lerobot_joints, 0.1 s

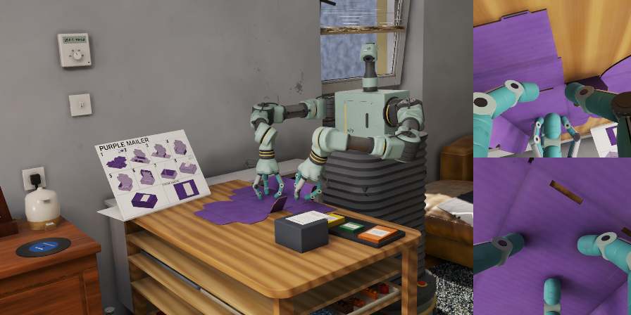R joints 91 14 -101 74 -115 95 32, 569 -53 760, 1 0 -100, -100 1 -1, 56, tips 0 -39 145, 31 18 144, -28 17 144. L joints 75 36 -64 72 -114 100 18, 610 182 817, 6 -49 -87, 96 28 -8, 30, tips 0 23 146, 20 -12 147, -20 -11 146. Torso joints 211. Base. Camera 1780 1462 1312, -56 -80 -20, -81 58 -6
{"right_j1.pos": 91.3, "right_j2.pos": 13.9, "right_j3.pos": -101.2, "right_j4.pos": 74.5, "right_j5.pos": -115.2, "right_j6.pos": 95.1, "right_j7.pos": 32.0, "right_grip.pos": 39, "right_thumb_x.pos": 0.0, "right_thumb_y.pos": -38.9, "right_thumb_z.pos": 145.1, "right_index_x.pos": 31.0, "right_index_y.pos": 18.3, "right_index_z.pos": 143.9, "right_middle_x.pos": -27.9, "right_middle_y.pos": 16.6, "right_middle_z.pos": 143.9, "left_j1.pos": 75.3, "left_j2.pos": 36.4, "left_j3.pos": -64.3, "left_j4.pos": 71.5, "left_j5.pos": -114.5, "left_j6.pos": 99.8, "left_j7.pos": 18.3, "left_grip.pos": 21, "left_thumb_x.pos": 0.0, "left_thumb_y.pos": 22.9, "left_thumb_z.pos": 146.4, "left_index_x.pos": 20.2, "left_index_y.pos": -11.8, "left_index_z.pos": 146.6, "left_middle_x.pos": -20.0, "left_middle_y.pos": -11.4, "left_middle_z.pos": 146.0, "t1.pos": 210.9, "forward.pos": 0.0, "left.pos": 0.0, "turn_left.pos": 0.0}

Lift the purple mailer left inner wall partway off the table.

{"right_j1.pos": 89.6, "right_j2.pos": 13.9, "right_j3.pos": -101.6, "right_j4.pos": 74.1, "right_j5.pos": -115.5, "right_j6.pos": 93.8, "right_j7.pos": 32.1, "right_grip.pos": 48, "right_thumb_x.pos": 0.0, "right_thumb_y.pos": -41.7, "right_thumb_z.pos": 146.8, "right_index_x.pos": 36.6, "right_index_y.pos": 21.0, "right_index_z.pos": 146.9, "right_middle_x.pos": -36.1, "right_middle_y.pos": 20.9, "right_middle_z.pos": 146.8, "left_j1.pos": 79.0, "left_j2.pos": 37.0, "left_j3.pos": -72.0, "left_j4.pos": 68.2, "left_j5.pos": -117.0, "left_j6.pos": 114.0, "left_j7.pos": 27.2, "left_grip.pos": 21, "left_thumb_x.pos": 0.0, "left_thumb_y.pos": 23.6, "left_thumb_z.pos": 146.5, "left_index_x.pos": 20.3, "left_index_y.pos": -12.2, "left_index_z.pos": 146.5, "left_middle_x.pos": -19.9, "left_middle_y.pos": -11.3, "left_middle_z.pos": 146.1, "t1.pos": 210.4, "forward.pos": 0.0, "left.pos": 0.0, "turn_left.pos": 0.0}
